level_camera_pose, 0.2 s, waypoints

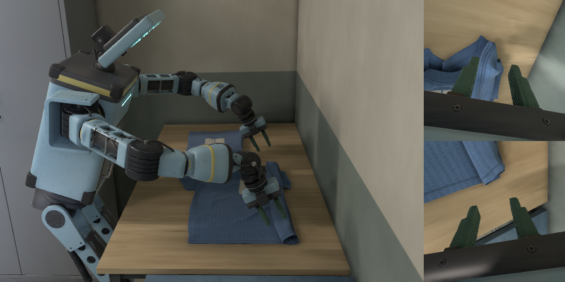R 176 723 1266, 44 90 -2, 90 -44 -6, 43. L 204 721 1891, 45 89 -2, 89 -45 -5, 43. Base. Camera 831, -1 34 94, 100 3 0
R544681566544590498590456494043 L551680723545589498589455495043 B500500500

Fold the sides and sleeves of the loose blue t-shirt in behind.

R538681568542591498590458494043 L546680723539592499592461495043 B499500500
